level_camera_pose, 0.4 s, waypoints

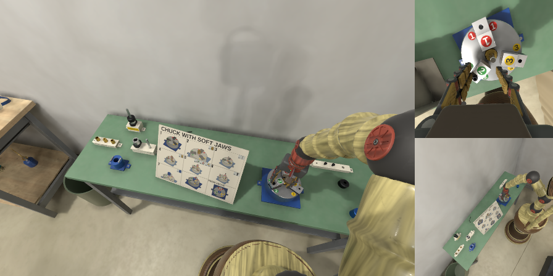R 337 804 341, -1 100 0, 85 1 -52, 58. Base. Camera 921, 0 81 59, 100 0 0
R584701335499600500585501448058 B500500500

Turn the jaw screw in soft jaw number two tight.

R579701326500600500585500448057
